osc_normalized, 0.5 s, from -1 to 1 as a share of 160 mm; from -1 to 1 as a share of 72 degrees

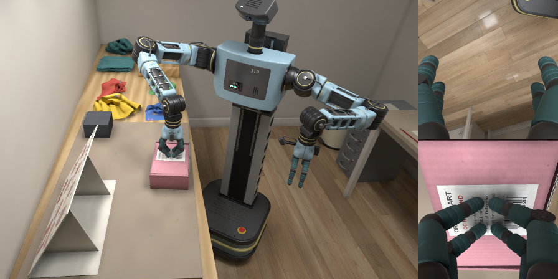R 457 -157 892, 1 -2 -100, -48 88 -2, 4, tips 19 -12 127, 19 8 126, -19 10 127, -19 -10 127. L 374 326 950, 0 0 -100, -99 -14 0, 112, tips 19 67 131, 19 -66 131, -19 -66 131, -19 66 131. Base. Camera 1331 375 1669, -76 -32 -57, -44 89 8

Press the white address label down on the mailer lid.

[0.000, 0.001, -0.006, 0.000, 0.000, 0.000, 0.23, 0.000, -0.029, 0.003, 0.000, 0.025, 0.004, 0.000, 0.027, 0.005, 0.000, -0.033, 0.004, -0.002, 0.002, 0.000, 0.000, 0.000, 0.000, -1.00, 0.000, 0.000, 0.000, 0.000, 0.000, 0.000, 0.000, 0.000, 0.000, 0.000, 0.000, 0.000, 0.000, 0.000, 0.000]
